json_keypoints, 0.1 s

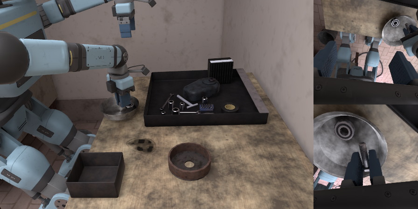R 524 -166 68, 0 0 -100, 70 -71 0, 15. L 540 17 278, 0 0 -100, 0 -100 0, 94. Camera 724 -946 519, -9 85 -51, 100 6 -7
{"right": {"points": [523.9, -165.8, 188.3, 511.9, -154.0, 68.2, 536.1, -178.7, 68.3]}, "left": {"points": [539.8, 16.9, 398.1, 539.9, -40.2, 278.1, 539.8, 73.8, 278.1]}}

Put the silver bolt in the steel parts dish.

{"right": {"points": [523.9, -165.8, 183.3, 517.0, -159.2, 63.2, 531.0, -173.5, 63.3]}, "left": {"points": [539.9, 16.8, 398.0, 539.9, -40.2, 278.0, 539.9, 73.8, 278.0]}}
